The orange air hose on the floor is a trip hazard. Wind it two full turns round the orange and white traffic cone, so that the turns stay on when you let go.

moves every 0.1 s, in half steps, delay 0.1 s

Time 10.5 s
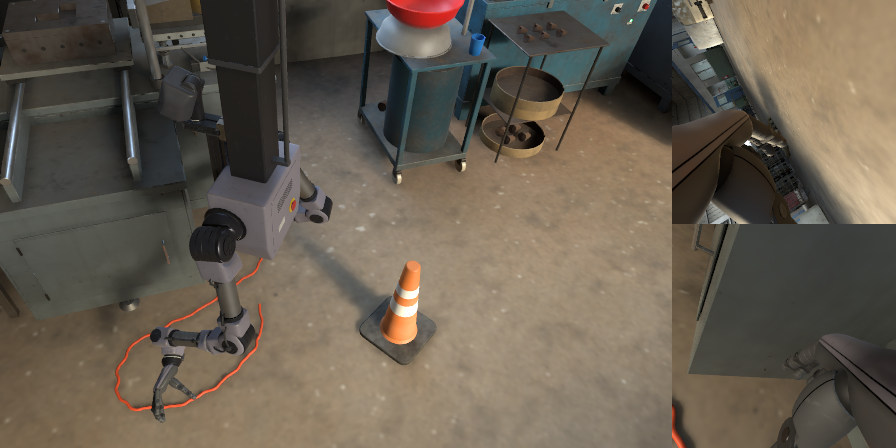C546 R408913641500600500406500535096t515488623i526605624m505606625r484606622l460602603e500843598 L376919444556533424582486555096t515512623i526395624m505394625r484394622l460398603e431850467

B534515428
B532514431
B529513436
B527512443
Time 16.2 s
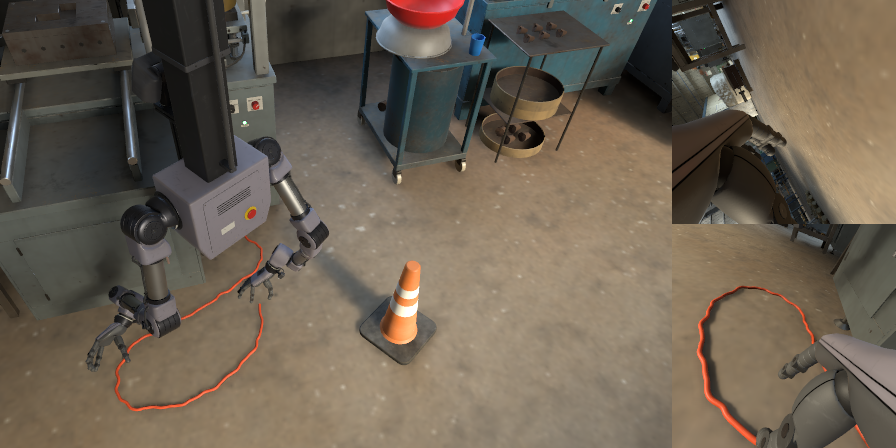C546 R443950575509596473401505486086t519518624i525594628m505643610r480641601l456620587e496838566 L321919480525533409597486521096t515512623i526395624m505394625r484394622l460398603e380849481

R500508500m500503498e501508498 L500510500e500510500
R500524500m500503498e501524498 L500526500e500526500
R500540500m500503497e498538499 L500540500e500538500
R500550500m500503498e494546501 L500548500e498542503
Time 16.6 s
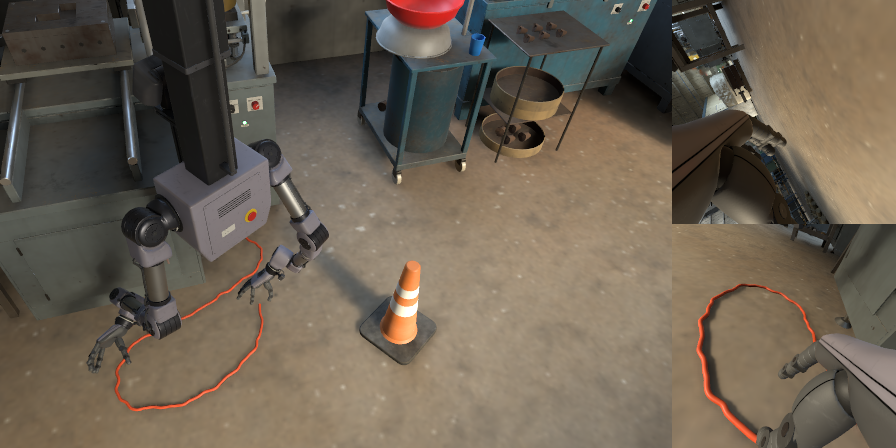C546 R443955575509596473401505486087t519519624i525594628m505648607r480641601l456620587e495843566 L321925480525533409597486521096t515512623i526395624m505394625r484394622l460398603e379854481

R500552500e493548503 L500550500e498544506
R499544502t500499500e497542501 L500544500e499540502
R499542502e500540500 L500542500e500540500
R502538501e504540498 L500538500e501540498
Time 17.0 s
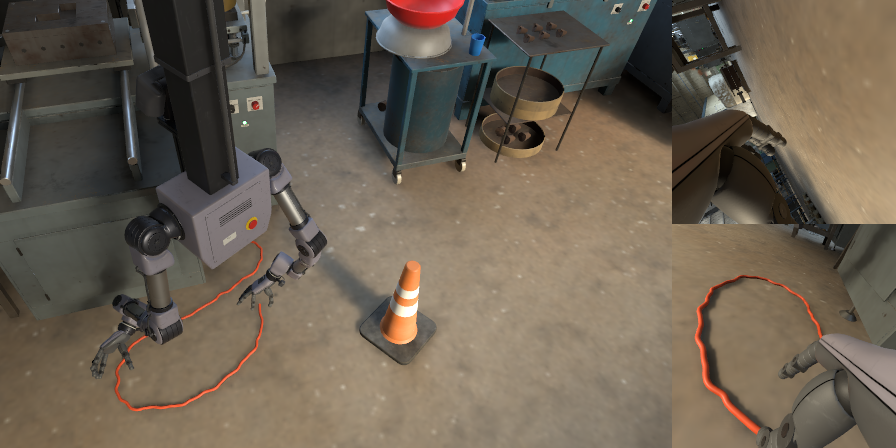C546 R443966575509596473401505486089t519518624i525594628m505650606r480641601l456620587e494853566 L321935480525533409597486521096t515512623i526395624m505394625r484394622l460398603e379864482

R502526501e511532495 L500528500e503538492
R500512500e511518495 Le504522493
hold
R501500498 L500500500
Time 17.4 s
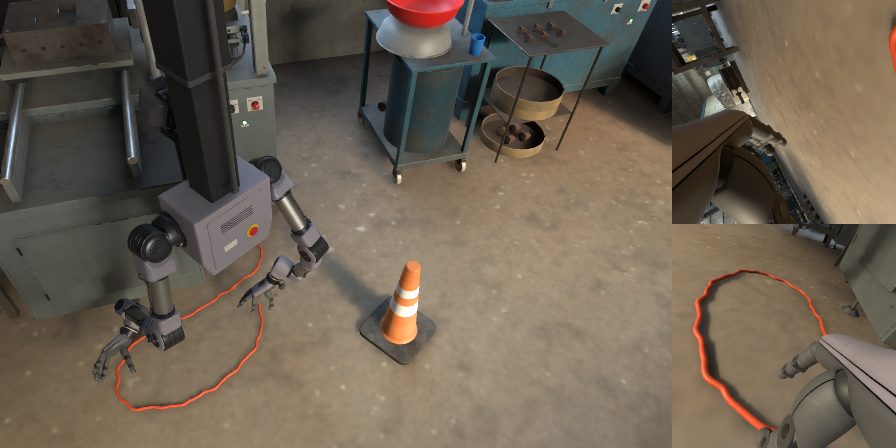C546 R443969575509596473401505486089t519518624i525594628m505650606r480641601l456620587e496858566 L321938480525533409597486521096t515512623i526395624m505394625r484394622l460398603e380869481

hold
hold
R496522507500504500500
R494546513500508500500
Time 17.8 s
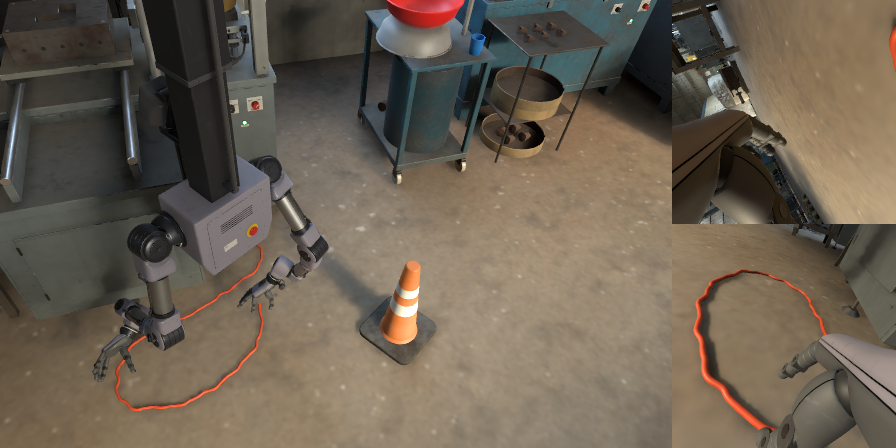C546 R443971576509596473401505487089t519518624i525594628m505650606r480641601l456620587e494859566 L321939480525533409597486521096t515512623i526395624m505394625r484394622l460398603e380869481

R490562518502510501500
R489568519502510501500
R491566513i500502500
R496558509501504498500
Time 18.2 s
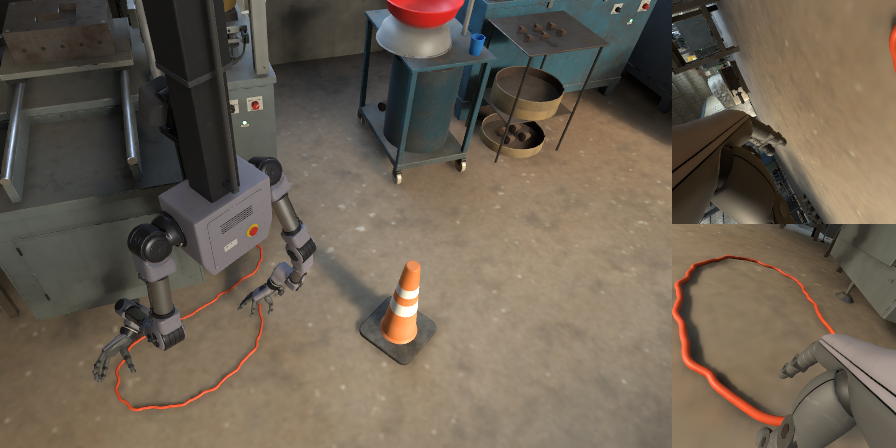C546 R441985579506596472400504493089t519518624i525595627m505650606r480641601l456620587e481866573 L321939480525533409597486521096t515512623i526395624m505394625r484394622l460398603e380869481

R499548504i500500499
R501536498i500497500
R501526498i499494501
R500516500i499491501
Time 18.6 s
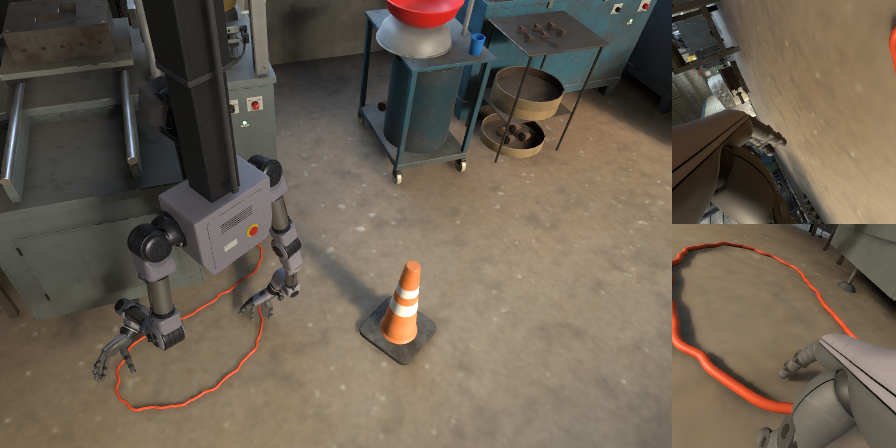C546 R441993580506596473400505495088t519518624i525593627m505650606r480641601l456620587e468870581 L321939480525533409597486521096t515512623i526395624m505394625r484394622l460398603e380869481

R500508500
hold
Ri499491500
Ri499489500
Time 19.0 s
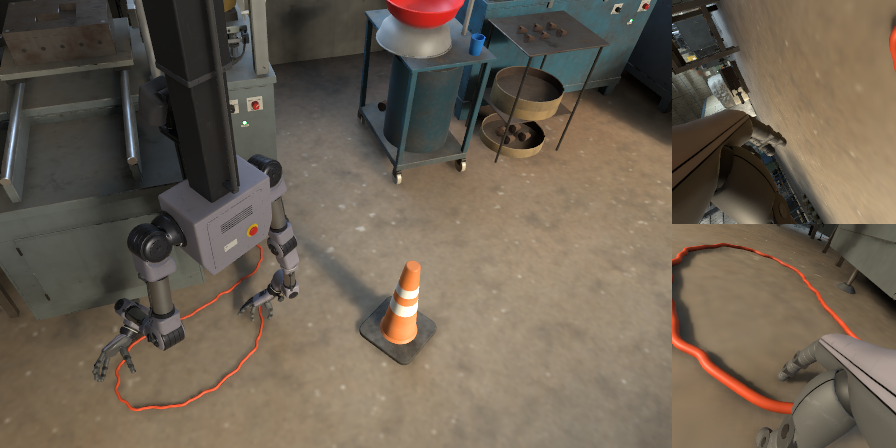C546 R440993580504596472400503495087t519518624i524590627m505650606r480641601l456620587e466871583 L321939480525533409597486521096t515512623i526395624m505394625r484394622l460398603e380869481

Ri499488501
R507502500i499489501
R509500501
R510500500i499491500
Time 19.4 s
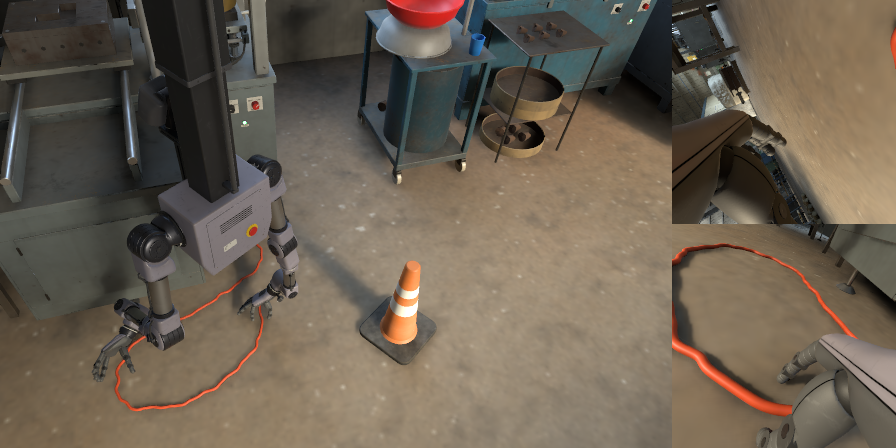C546 R440993580505596473400503495085t519518624i524585628m505650606r480641601l456620587e468871582 L321939480525533409597486521096t515512623i526395624m505394625r484394622l460398603e380869481

Ri499492500
Ri499492500
Ri499492500
Rt500492500i501505499
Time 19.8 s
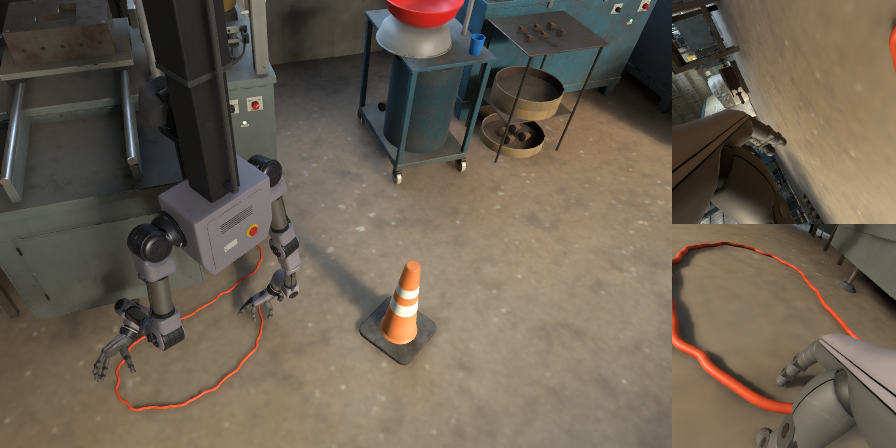C546 R440993579505596473400504495083t519518624i524582628m505650606r480641601l456620587e468870581 L321939480525533409597486521096t515512623i526395624m505394625r484394622l460398603e380869481

Rt500509500
Rt500524498
Rt500526497i500501499
R496500499t502526495i499486500
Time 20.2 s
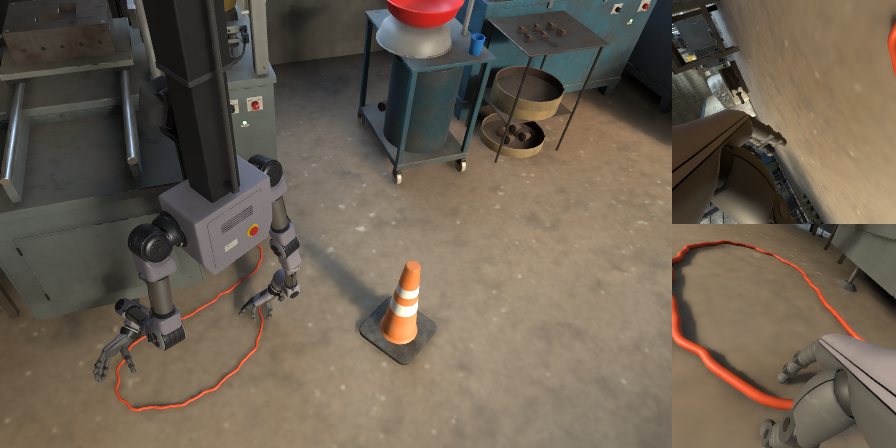C546 R441993580506596473400505495068t519536623i524587627m505650606r480641601l456620587e468870581 L322939480525533409597486521096t515512623i526395624m505394625r484394622l460398603e380869481

Rt503521494
Rt502514495i499489500
hold
hold
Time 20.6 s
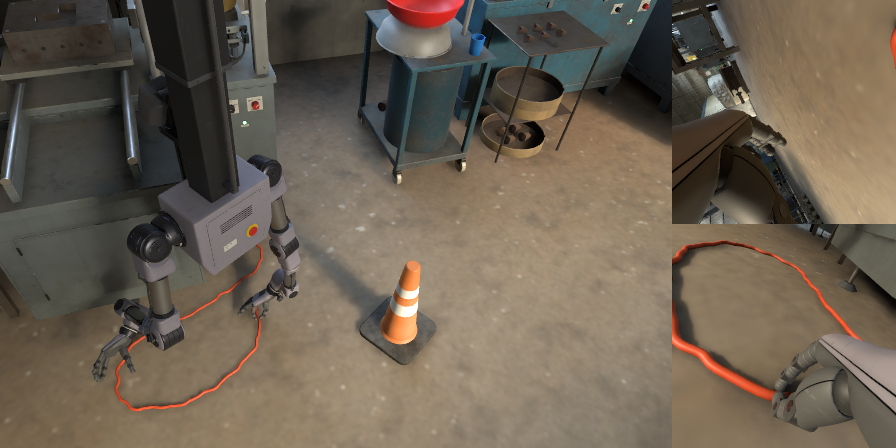C546 R440993580506596473400505495042t521555617i523575627m505650606r480641601l456620587e469870581 L321939480525533409597486521096t515512623i526395624m505394625r484394622l460398603e380869481

Ri499494499
Ri499492499
Rt500500499i499491499
Ri499491498
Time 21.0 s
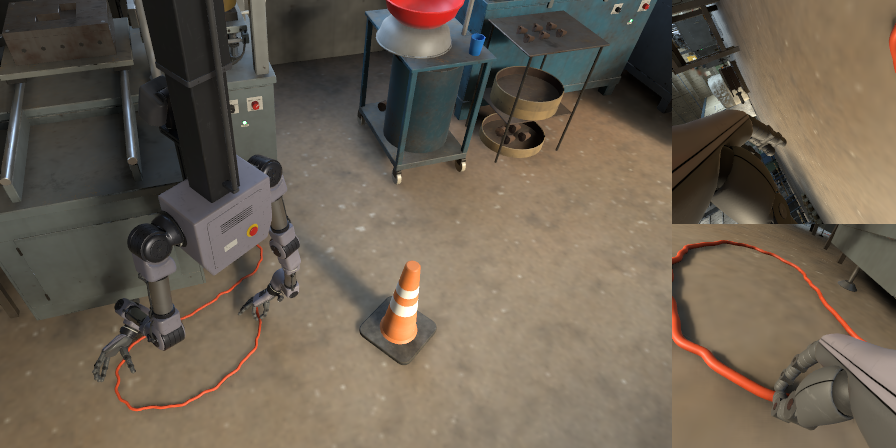C546 R440993580506596473400505495042t521554618i523573627m505650606r480641601l456620587e469870581 L321939480525533409597486521096t515512623i526395624m505394625r484394622l460398603e380869481

Ri499490498
R502494501i499490498
R502486501i499489498
R501478498
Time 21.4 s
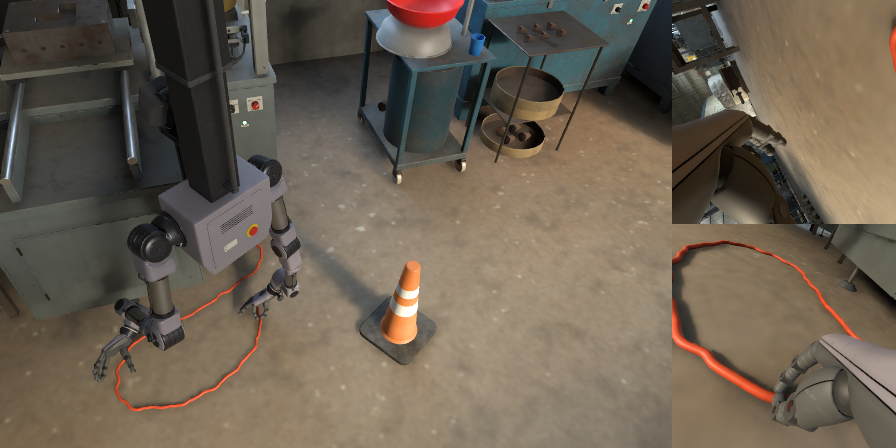C546 R441992580506596473400505495043t521552618i523570627m505650606r480641601l456620587e472870579 L321939480525533409597486521096t515512623i526395624m505394625r484394622l460398603e380869481

R501470498501500503500t500502499
R500460500
R500450500
R500442500500500500500
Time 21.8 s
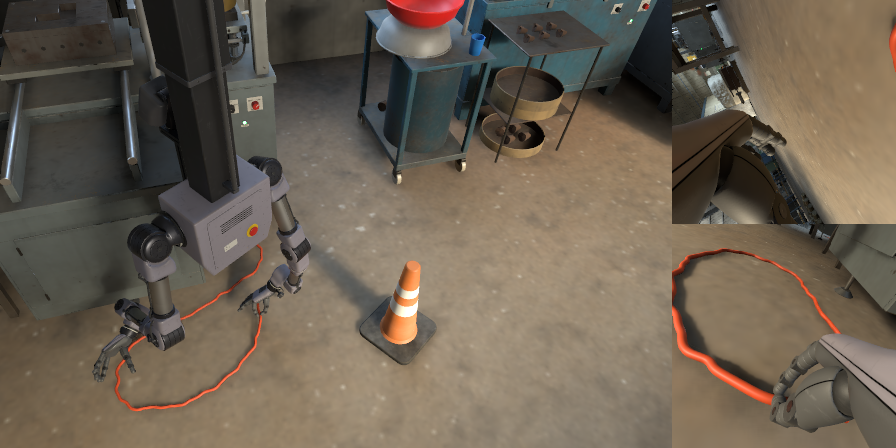C546 R441983579506596473400504495043t521551618i522569627m505650606r480641601l456620587e483865572 L321939480525533409597486521096t515512623i526395624m505394625r484394622l460398603e380869481

R500436500
R500432500498500499500
R500426500 L500500500
R500422500
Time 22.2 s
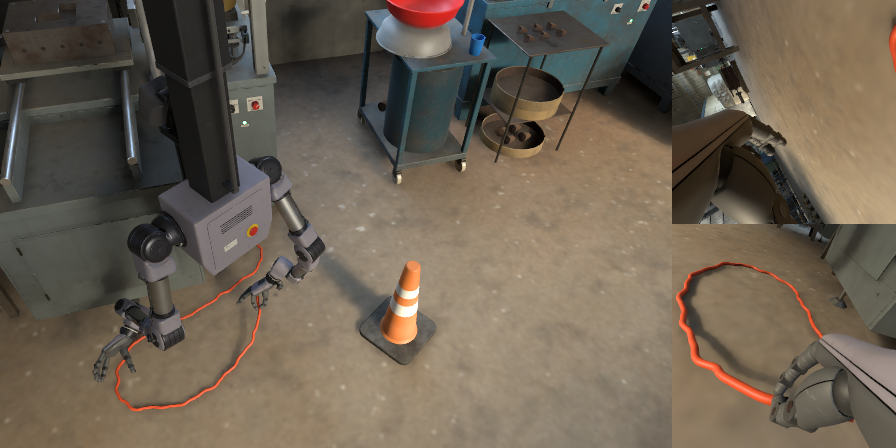C546 R441968579507596473400506494043t521551618i522569627m505650606r480641601l456620587e496858566 L321939480525533409597486521096t515512623i526395624m505394625r484394622l460398603e380869481

R500418500
R500414500499500502500
R500416500
R500424500
